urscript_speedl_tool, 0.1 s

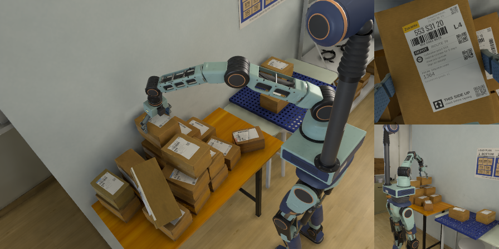R -310 967 1050, -21 95 23, 73 0 68, 132. Base. Camera 2027, -11 68 72, 99 16 0

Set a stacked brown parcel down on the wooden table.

speedl(in_tool([0.075, 0.002, -0.215, 0.00, 0.00, 0.00]), a=5)
rq_move(21)
set_base([0.000, 0.000, 0.00])
